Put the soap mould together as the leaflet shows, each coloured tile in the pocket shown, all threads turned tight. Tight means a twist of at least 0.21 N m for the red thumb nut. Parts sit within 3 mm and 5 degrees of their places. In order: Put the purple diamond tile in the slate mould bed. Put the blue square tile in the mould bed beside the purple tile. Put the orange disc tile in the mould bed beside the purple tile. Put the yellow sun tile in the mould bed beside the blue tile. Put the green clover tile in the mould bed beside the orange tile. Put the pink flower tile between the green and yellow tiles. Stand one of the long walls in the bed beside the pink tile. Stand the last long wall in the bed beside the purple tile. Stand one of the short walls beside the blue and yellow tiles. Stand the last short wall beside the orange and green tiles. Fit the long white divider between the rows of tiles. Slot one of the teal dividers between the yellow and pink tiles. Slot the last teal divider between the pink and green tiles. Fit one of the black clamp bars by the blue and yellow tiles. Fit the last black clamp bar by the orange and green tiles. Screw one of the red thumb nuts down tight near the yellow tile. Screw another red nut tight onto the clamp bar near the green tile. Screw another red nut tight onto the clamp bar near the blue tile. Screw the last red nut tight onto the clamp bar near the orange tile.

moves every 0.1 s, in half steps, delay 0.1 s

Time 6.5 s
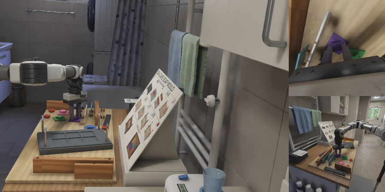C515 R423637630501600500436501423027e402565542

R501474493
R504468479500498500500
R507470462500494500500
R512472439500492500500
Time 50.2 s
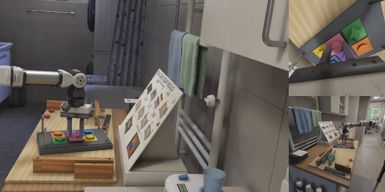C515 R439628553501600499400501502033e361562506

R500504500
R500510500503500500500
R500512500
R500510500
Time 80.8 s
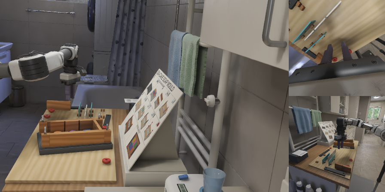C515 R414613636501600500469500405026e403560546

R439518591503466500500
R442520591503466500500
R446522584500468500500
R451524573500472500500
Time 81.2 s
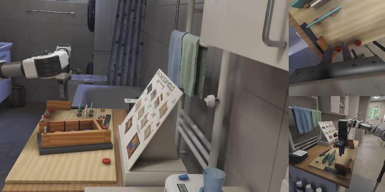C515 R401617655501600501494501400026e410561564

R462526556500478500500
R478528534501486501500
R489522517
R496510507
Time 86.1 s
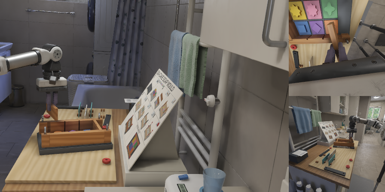C515 R412607566501600500414501449011e349564501

R512514442500520500500
R508520463500512500500
R505522477499508499500
R501516490
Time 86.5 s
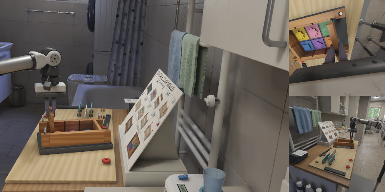C515 R415610553501600500407501462011e342566499

hold
hold
hold
R501504501
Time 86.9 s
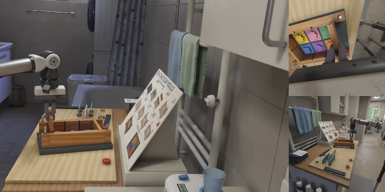C515 R415612552502600499407501464011e341567499

R501508501
R501510501
R500510500
R499516501
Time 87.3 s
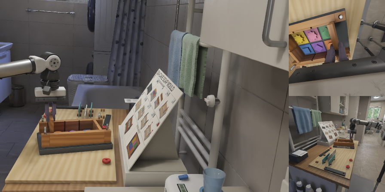C515 R415614552502600499407501464011e341568499

R497524500
R500532500
R500540500
R500542500
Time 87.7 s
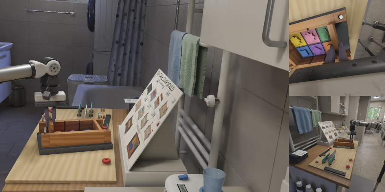C515 R415619552501600499407501464011e341570498

R500538500
R500526500
R500516500
hold
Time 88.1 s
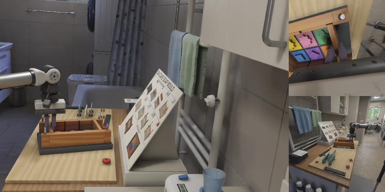C515 R415626552501600499407501463011e341574498

hold
R500502500500500500510
R500502500500500500509
hold
R500502500
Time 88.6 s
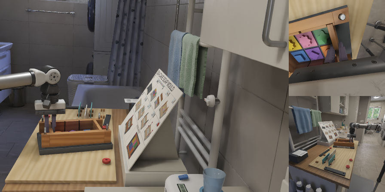C515 R415627552501600500407501463018e341574498

R500498500
R500482500
R500464500
R500452503
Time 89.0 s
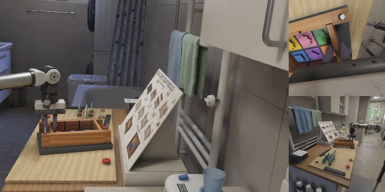C515 R415626552501600500407501463020e341574498

R503452508
R506464525500502500500
R510476547500504500497
R516484572500506500500
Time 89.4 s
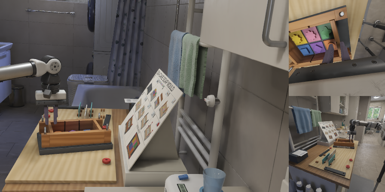C515 R415616554502600500407501464020e343568499

R521490593500508500500
R524496604500508500500
R525502611501508501500e600488547
R527504613501510501500e601494554
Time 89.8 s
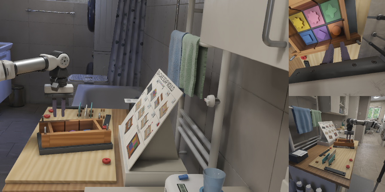C515 R419614572502600499405501469020e359564505

R527506613500510500500
R525506611501508499500
R524508613501508499500
R525508611501510499500
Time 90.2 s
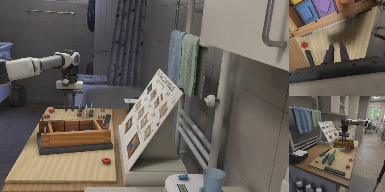C515 R425615596501600499403501475017e379562517

R525510611500510500500
R525512611500508500500
R525516609501508499500
R522520597501508499500
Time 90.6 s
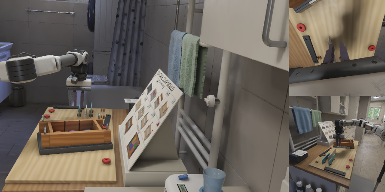C515 R430617619501600499402501482017e396560535

R518524582501506499500
R513526558501504499500
R509526537
R504518516500502500500
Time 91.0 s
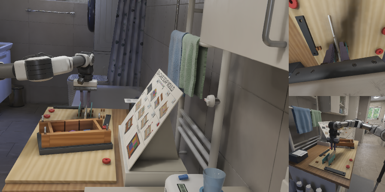C515 R434622637501600500401501486017e405562550

hold
hold
hold
R500516500
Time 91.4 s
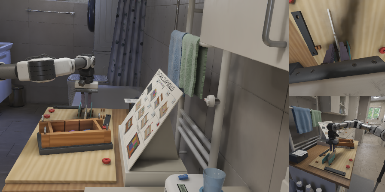C515 R434624639501600500401501487017e406563552

R500534500
R500544500
R500540500
R500524500
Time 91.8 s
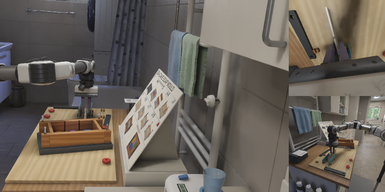C515 R435631639501600500401501487017e407566552

hold
hold
R500500500501500501483
hold
hold
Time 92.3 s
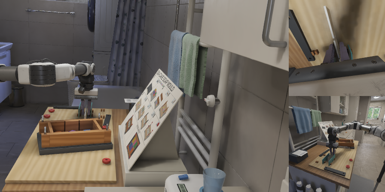C515 R434633639501600500401501487017e407567552

hold
hold
hold
hold
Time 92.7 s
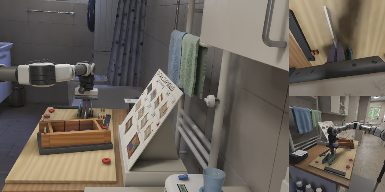C515 R434633639501600500401501487003e407568552

hold
R500482500
R500464497
R500450492500504500500
R500446483500508500500
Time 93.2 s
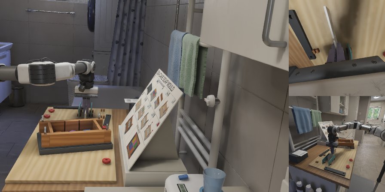C515 R435629639501600500401501487003e407566552

R501446476500512500500
R501448467500516500500e484482473
R501454459500520500500e480482466
R502458449500524500500
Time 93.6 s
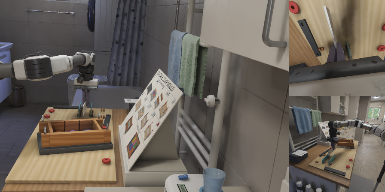C515 R435618634501600501400501495003e404561548

R502462441497528500500
R502464432499534501500
R502466424500538500500
R502470415500540500500
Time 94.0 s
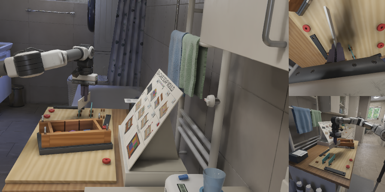C515 R435610622501600500401501516003e397556539

R502474407500544500500
R503476402499548501500
R504480395499552501500
R504482392500552500500
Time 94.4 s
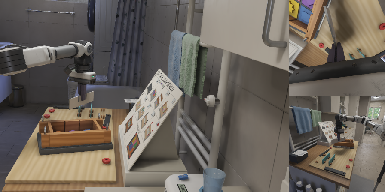C515 R435604603501600500411501546003e386552526

R502486395500552500500
R502492401500548500500
R503500411499544501500
R503506419497540500500
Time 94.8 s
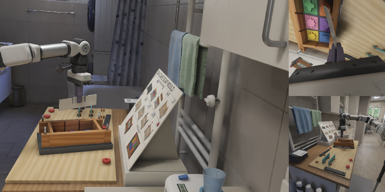C515 R436601581501600500434501575003e372550515

R503512431499534499500
R502518441500528500500
R501528453500522500500
R501534465500518500500
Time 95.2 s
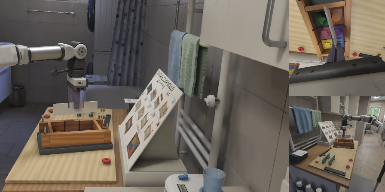C515 R437604566501600500455501589003e364551510

R501538479500512500500
R501534487
R499522496
R499508499
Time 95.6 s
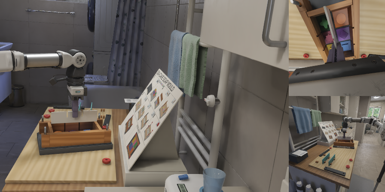C515 R437611560501600500463501593003e362554508

hold
hold
R501504501
R501510501
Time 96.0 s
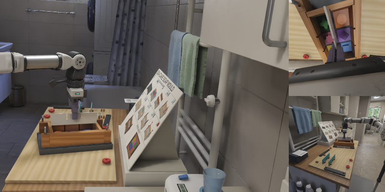C515 R437612560501600500463501593003e362554508

R500512500501502499500
R500510500
R500514500
R500522500
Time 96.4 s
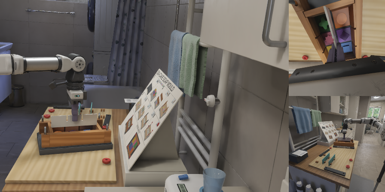C515 R437614560502600500464500593003e361556508

R500534500e506524497
R500542500
R500542500
R500536500
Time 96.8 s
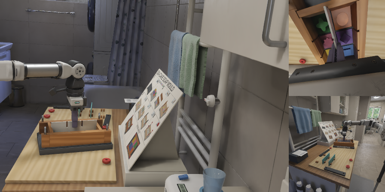C515 R437622560501600500464500593003e362560507

R500526500
R500516500
R500508500
hold
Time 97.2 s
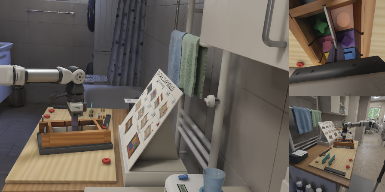C515 R437626560501600500464501593003e363562507

hold
R500504500500500500510
hold
hold
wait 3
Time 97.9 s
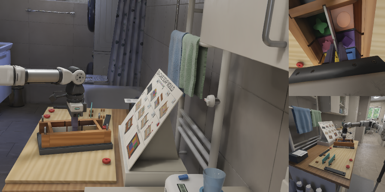C515 R437627560501600500464501593013e363562507

R499486501500500500505
R500466503500498500500
R499450507500496500500
R499444513500494500500
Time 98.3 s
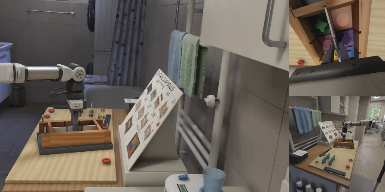C515 R437623561501600500463501593018e363561507

R497448523500492500500
R496454530500488500500
R495462537500484500500
R493470544500482500500
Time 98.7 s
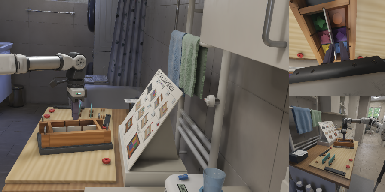C515 R436612566502600500456501590018e364556509

R491478552500478500500
R491486558500476500500
R491494567500472500500
R490502576500468500500
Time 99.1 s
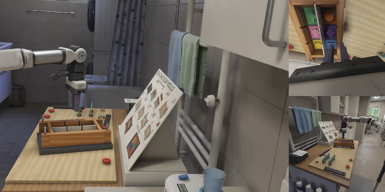C515 R434608577502600500443501582018e368553512

R488508586500464500500
R487512596500460500500
R484514605500458500500
R484516608500456500500
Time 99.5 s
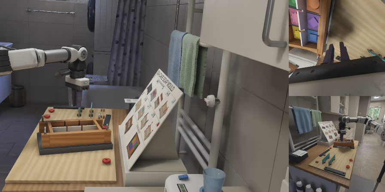C515 R432610596502600500423501563018e378553519

R484516608500456500500
R484516608501456501500
R486516606501456501500
R486518606500456500500
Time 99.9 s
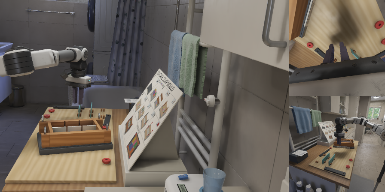C515 R428613618501600500407501536018e392555532

R486520606500456500500
R484522605501456499500
R487524596501460499500
R488528584500466500500
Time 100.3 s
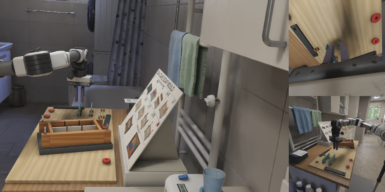C515 R425617641501600500400501505018e404557549

R491530564500474500500
R493528541501484499500
R497522520501492499500
R499510507
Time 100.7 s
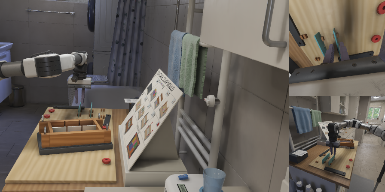C515 R424623652501600500401501488018e409560562

hold
R500500500
hold
R500510500
R500526500
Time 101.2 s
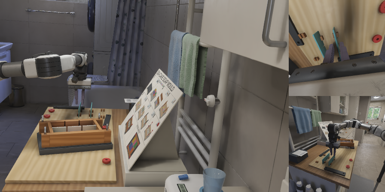C515 R424624653502600500401502488018e410561563

R500538500
R500540500
R500532500e503524497
R499516501
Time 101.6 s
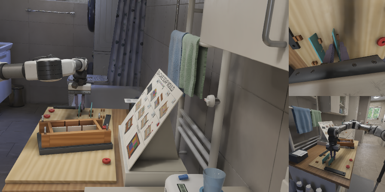C515 R424632653502600500401502488018e410564563

hold
hold
R500500500500498500482
hold
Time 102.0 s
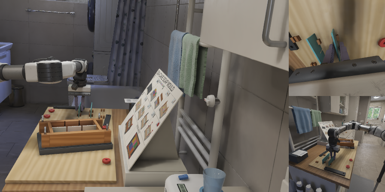C515 R424633653502600500401502488018e411566563

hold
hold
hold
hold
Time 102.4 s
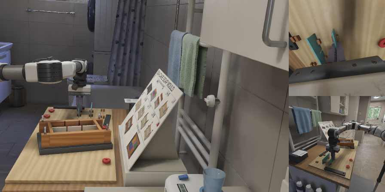C515 R424633653502600500401502487003e411566563

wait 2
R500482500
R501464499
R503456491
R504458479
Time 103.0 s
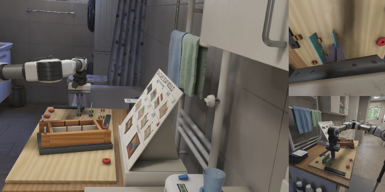C515 R424629653502600500401502487003e410565563

R508462460500498500500
R513464443500496500500
R518466425500494500500
R522468409499492501500
